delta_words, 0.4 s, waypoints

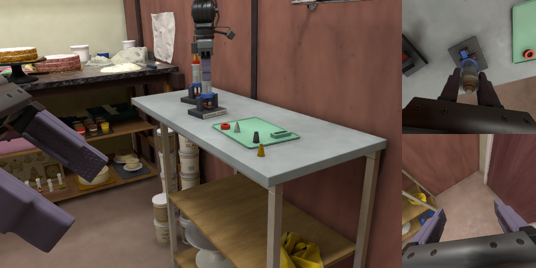R -109 126 242, 73 68 2, 4 -2 -100, 94. L 10 195 1159, 0 100 0, 1 0 -100, 34. Base. Camera 330, -1 33 94, 100 4 0

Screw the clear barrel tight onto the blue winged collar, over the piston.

R right 0 L down 1 cw 44 close 10 B500500500
